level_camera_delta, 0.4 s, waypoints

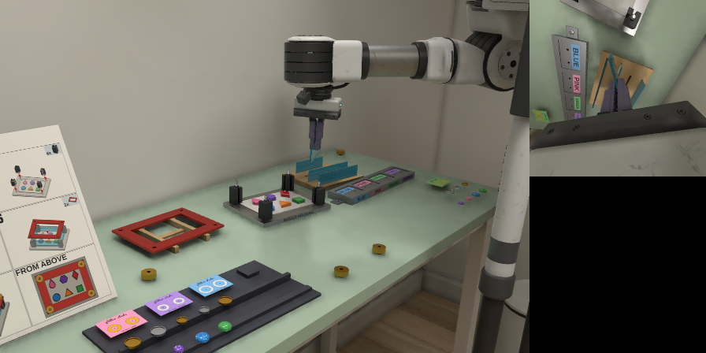R 139 386 1422, -1 100 0, -96 -1 30, 3. Base. Camera 499, 1 32 95, 100 -3 0

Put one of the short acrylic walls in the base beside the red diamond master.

R480492434500436500497 B500500500
